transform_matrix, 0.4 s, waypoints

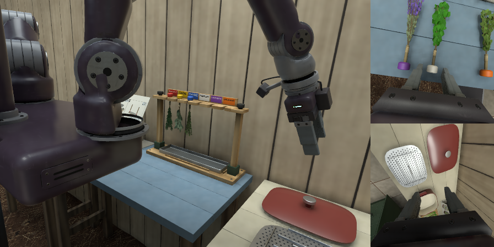R 363 -489 1121, 31 -31 -90, 95 0 32, 60. L 281 551 839, 42 -1 -91, -2 -100 0, 48. Base. Camera -201 -537 1277, 79 56 -26, 59 -81 5
right matrix: 0.099 0.947 0.306 0.363 0.951 0.000 -0.308 -0.489 -0.291 0.322 -0.901 1.121; gripper: 0.060
left matrix: 0.907 -0.017 0.421 0.281 -0.014 -1.000 -0.010 0.551 0.421 0.003 -0.907 0.839; gripper: 0.048
base: 0.000 0.000 0.000

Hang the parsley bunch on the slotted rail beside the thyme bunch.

right matrix: 0.093 0.948 0.305 0.363 0.952 0.006 -0.306 -0.489 -0.292 0.319 -0.902 1.121
left matrix: 0.907 -0.016 0.422 0.281 -0.014 -1.000 -0.008 0.553 0.422 0.001 -0.907 0.838; gripper: 0.018
